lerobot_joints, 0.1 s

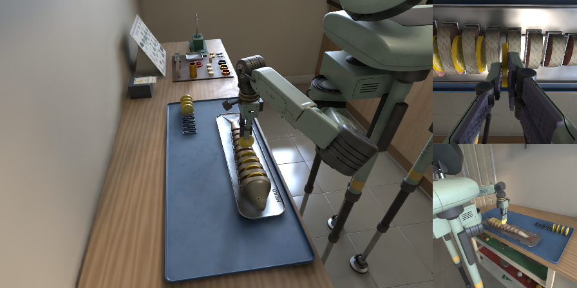R joints -74 104 60 136 59 99 -68, 511 8 120, 1 0 -100, 0 -100 0, 7. Torso joints 563. Base. Camera 708 758 700, -9 -77 -63, -99 14 -2
{"j1.pos": -74.2, "j2.pos": 104.0, "j3.pos": 59.8, "j4.pos": 135.6, "j5.pos": 58.8, "j6.pos": 99.3, "j7.pos": -67.7, "grip.pos": 6, "t1.pos": 563.2, "forward.pos": 0.0, "left.pos": 0.0, "turn_left.pos": 0.0}

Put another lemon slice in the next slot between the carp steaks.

{"j1.pos": -74.7, "j2.pos": 102.5, "j3.pos": 63.2, "j4.pos": 137.9, "j5.pos": 61.9, "j6.pos": 97.5, "j7.pos": -68.0, "grip.pos": 6, "t1.pos": 563.2, "forward.pos": 0.0, "left.pos": 0.0, "turn_left.pos": 0.0}
